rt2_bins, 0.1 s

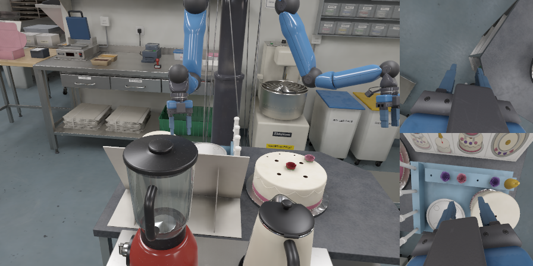R 531 -291 171, 32 3 -95, 12 -99 1, 54. L 512 577 194, 36 9 -93, 24 -97 1, 46. Base. Camera 1598 -309 696, -89 8 -44, 7 100 3

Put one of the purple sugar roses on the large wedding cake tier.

0 139 138 120 130 128 147 125 125 110 130 129 128 126 129 128 128 128
